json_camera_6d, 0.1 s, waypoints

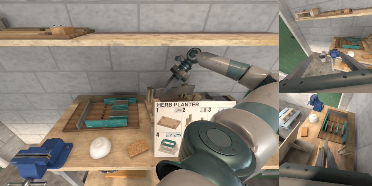R 156 -17 678, -57 73 38, -19 -57 80, 11. L -427 163 -68, -35 2 94, 92 -21 34, 128. Base. Head -49 35. Camera 1491, 0 -82 -57
{"right": {"position": [0.156, -0.017, 0.678], "rotation": [-0.798, -0.385, -0.464, -0.191, -0.568, 0.800], "gripper": 0.011}, "left": {"position": [-0.427, 0.163, -0.068], "rotation": [-0.206, -0.977, -0.060, 0.915, -0.214, 0.341], "gripper": 0.128}, "base": [0.000, 0.000, 0.000], "head": [-0.849, 0.611]}

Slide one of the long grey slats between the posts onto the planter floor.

{"right": {"position": [0.178, -0.007, 0.674], "rotation": [-0.800, -0.382, -0.463, -0.194, -0.564, 0.802], "gripper": 0.000}, "left": {"position": [-0.427, 0.163, -0.068], "rotation": [-0.212, -0.976, -0.060, 0.915, -0.219, 0.338], "gripper": 0.128}, "base": [0.000, 0.000, 0.001], "head": [-0.847, 0.611]}
